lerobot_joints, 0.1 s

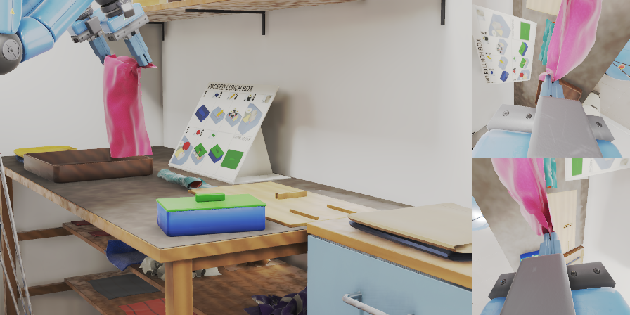R joints -18 -13 143 -9 -102 -76, 402 -149 340, 49 0 -87, 87 0 49, 2. L joints -36 -6 137 -17 -105 -63, 403 62 341, 49 0 -87, -87 0 -49, 3. Torso joints 839. Base. Camera -421 -1776 344, 55 83 -13, 83 -55 -1
{"right_j1.pos": -17.6, "right_j2.pos": -12.9, "right_j3.pos": 142.6, "right_j4.pos": -8.8, "right_j5.pos": -101.6, "right_j6.pos": -76.0, "right_grip.pos": 2, "left_j1.pos": -35.6, "left_j2.pos": -6.3, "left_j3.pos": 136.8, "left_j4.pos": -17.0, "left_j5.pos": -105.2, "left_j6.pos": -62.8, "left_grip.pos": 3, "t1.pos": 839.0, "forward.pos": 0.0, "left.pos": 0.0, "turn_left.pos": 0.0}

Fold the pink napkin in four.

{"right_j1.pos": -22.6, "right_j2.pos": -14.7, "right_j3.pos": 142.5, "right_j4.pos": -11.2, "right_j5.pos": -101.7, "right_j6.pos": -70.8, "right_grip.pos": 5, "left_j1.pos": -32.9, "left_j2.pos": -9.3, "left_j3.pos": 138.5, "left_j4.pos": -14.7, "left_j5.pos": -104.8, "left_j6.pos": -65.3, "left_grip.pos": 6, "t1.pos": 839.0, "forward.pos": 0.0, "left.pos": -0.1, "turn_left.pos": 0.0}
